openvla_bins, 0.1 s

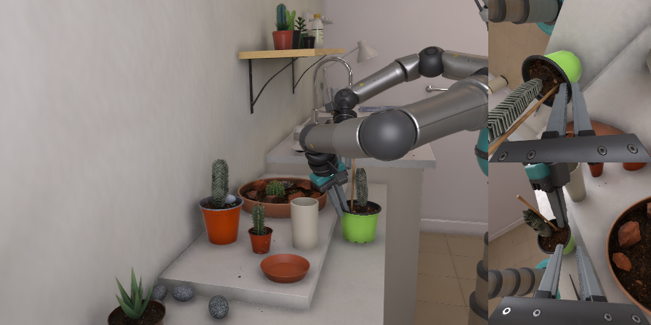R 275 10 1215, -14 88 -46, -68 25 69, 22. L 252 122 1119, 40 78 49, -83 53 -16, 7. Camera 452, -4 -97 -24

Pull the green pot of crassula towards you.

128 128 128 128 128 128 69 128 131 128 128 128 128 16
